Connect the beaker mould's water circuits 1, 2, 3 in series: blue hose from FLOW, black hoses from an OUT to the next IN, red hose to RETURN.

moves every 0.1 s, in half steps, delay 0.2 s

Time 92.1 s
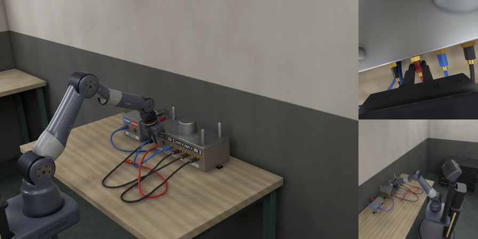C521 R460726733520596517566500425029e395626672

hold
hold
R497488497
R492466494
R481448488500490500500
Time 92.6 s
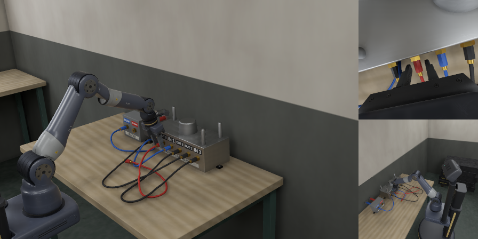C521 R460725733520596517566500424036e395626672

R464448483500464500500
R454460480500442500500
R453478482498430499500
R454490485498422499500
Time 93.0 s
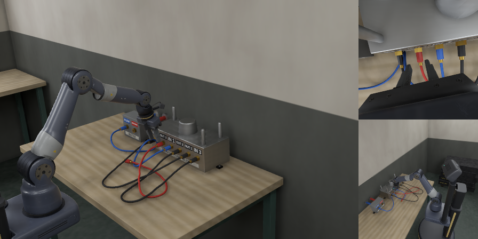C521 R454716730517596521578500438036e391620667

R454496485500420500500
R454496485499422502500
R454500485498422499500
R456504486500420500500
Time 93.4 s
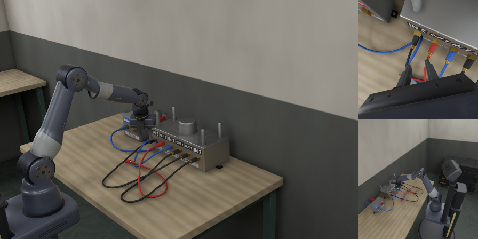C521 R444713727503596526600500490036e387616662

R454508485500420500500
R457514484500422500500
R459520485500424500500
R462528486498436499500
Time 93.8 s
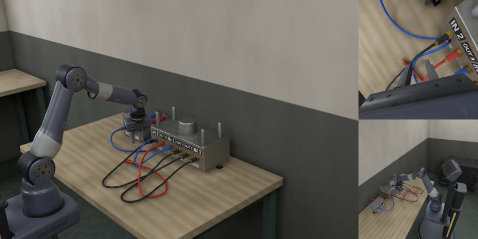C521 R434715724487597523587500548036e387615661

R464536487498458499500
R472534488500478500500
R486518492
hold
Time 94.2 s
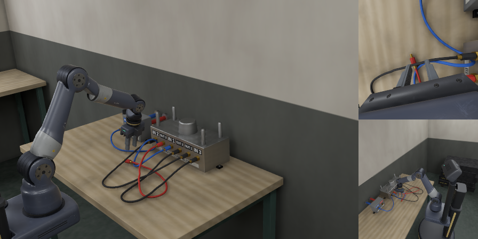C521 R426722721479597516561500579036e387617664

hold
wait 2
R482506501500498500497
R466516503
R467532501
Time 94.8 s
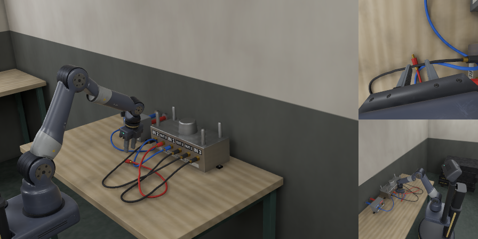C521 R425723721479597515560500580036e387617664

R480544496
R494544493
R503534493
R505518493
